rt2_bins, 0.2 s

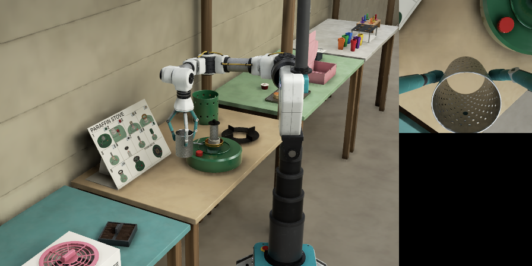R 473 4 202, 1 1 -100, -97 26 -1, 72, tips 0 -41 199, 37 22 199, -37 21 199. Base. Camera 224 2325 1288, 7 -91 -41, -100 -7 -1

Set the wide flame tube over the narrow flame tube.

0 113 103 150 128 128 128 171 128 128 128 128 128 128 128 128 128 128 128 128
